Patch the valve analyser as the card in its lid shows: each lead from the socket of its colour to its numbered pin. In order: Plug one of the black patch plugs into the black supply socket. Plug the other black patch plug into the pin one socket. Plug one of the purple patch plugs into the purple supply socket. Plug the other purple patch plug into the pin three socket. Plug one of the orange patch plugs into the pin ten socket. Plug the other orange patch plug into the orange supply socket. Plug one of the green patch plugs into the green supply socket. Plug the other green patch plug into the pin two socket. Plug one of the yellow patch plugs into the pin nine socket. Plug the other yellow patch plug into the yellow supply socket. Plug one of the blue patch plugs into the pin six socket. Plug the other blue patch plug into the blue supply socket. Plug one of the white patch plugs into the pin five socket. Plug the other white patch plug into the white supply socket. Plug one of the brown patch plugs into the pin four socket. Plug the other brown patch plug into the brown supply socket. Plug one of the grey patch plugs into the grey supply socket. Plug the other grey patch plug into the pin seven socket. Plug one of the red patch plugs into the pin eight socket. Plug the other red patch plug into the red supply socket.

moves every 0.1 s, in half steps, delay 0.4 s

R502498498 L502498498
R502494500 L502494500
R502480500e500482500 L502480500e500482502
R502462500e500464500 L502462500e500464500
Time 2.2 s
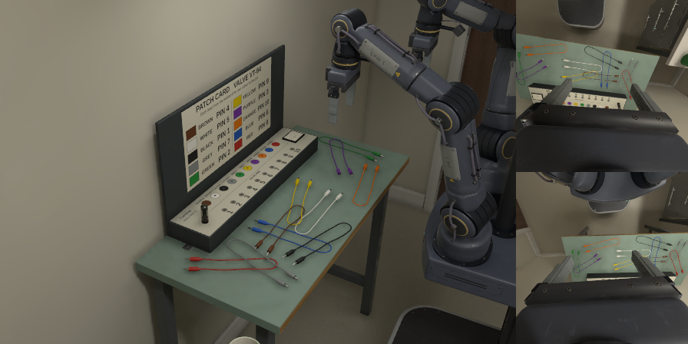C532 R616670650500600500453500412110e686642668 L551671591500600500453500412110e607645547

R502450498e500452500 L504448499e500452500
R504448499e498454500 L504448499e498456502
R502452498e500456500 L502452500e500456502
R502466500e504456503 L500466500e503456496
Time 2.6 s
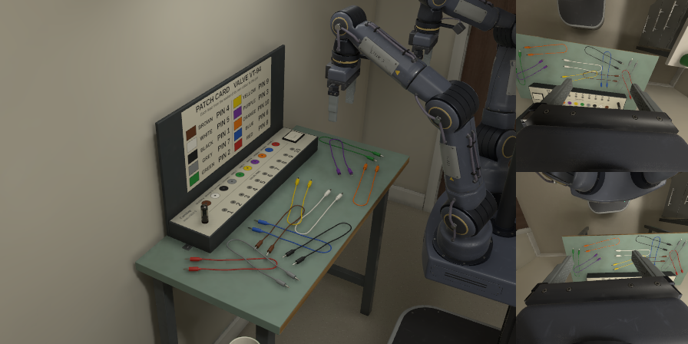C532 R616668650500600500453500412110e686642668 L551668591500600500453500412110e606644547

R502486500 L502484498
hold
hold
hold
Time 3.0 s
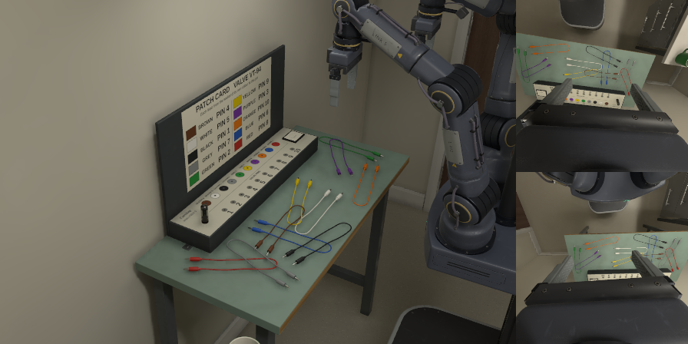C532 R616658650500600500453500412110e685632667 L551658591500600500453500412110e606635548

hold
hold
B505505499
B515515497
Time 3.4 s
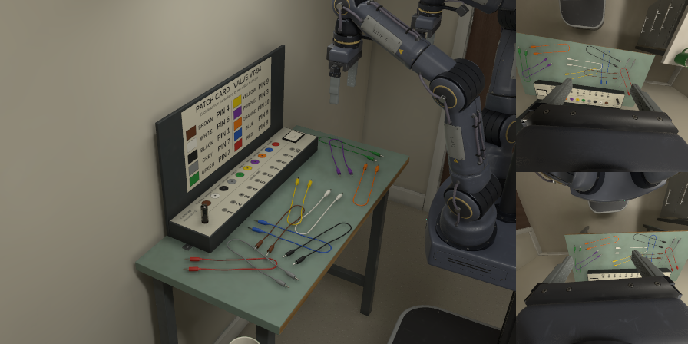C532 R616657650500600500453500412110e686629668 L551657591500600500453500412110e607631547

R498498498 B526526495
B535535493
B542541492
B546544491
B546545491
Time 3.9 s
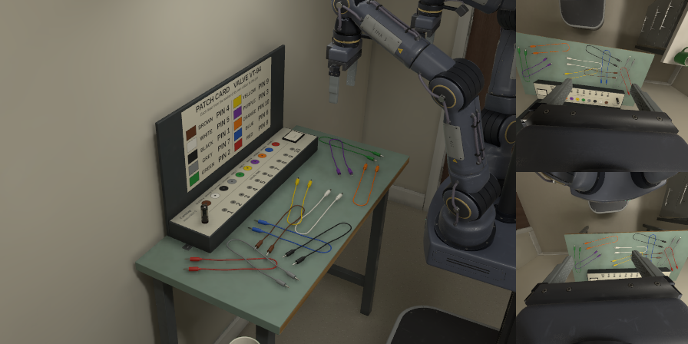C532 R615657650500600500453500412110e683629667 L550657591500600500453500412110e603631546

B543542491
B537536493
B529528494
B519519496
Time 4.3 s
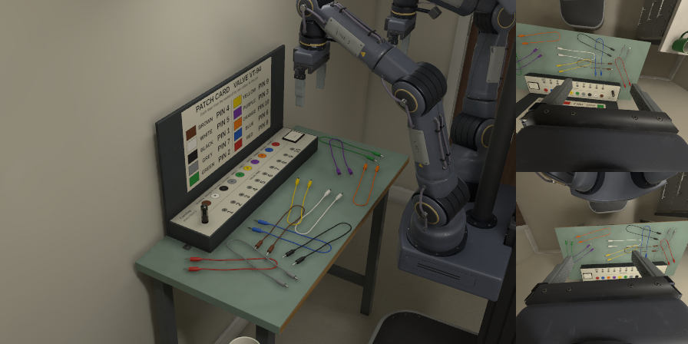C532 R593657644500600500451500413110e663629660 L527657587500600500451500413110e581631541

B508508498
hold
hold
hold
